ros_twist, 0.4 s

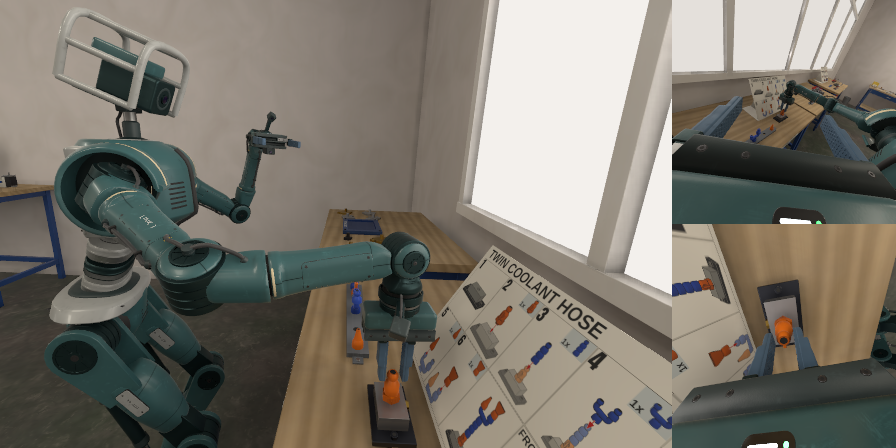R 517 -508 90, -1 0 -100, -97 25 1, 27. L 409 130 461, 30 -95 -7, -95 -30 4, 110. Base. Camera 285 -912 455, 28 93 -24, 96 -28 3

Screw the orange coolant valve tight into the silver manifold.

right_twist: {linear: {x: 0.001, y: -0.001, z: 0.000}, angular: {x: 0.01, y: -0.01, z: 2.08}}
right_gripper: {position: 0.027}
left_twist: {linear: {x: 0.000, y: 0.000, z: 0.000}, angular: {x: 0.00, y: 0.00, z: 0.00}}
left_gripper: {position: 0.110}
cmd_vel: {linear: {x: 0.000, y: 0.000}, angular: {z: 0.000}}
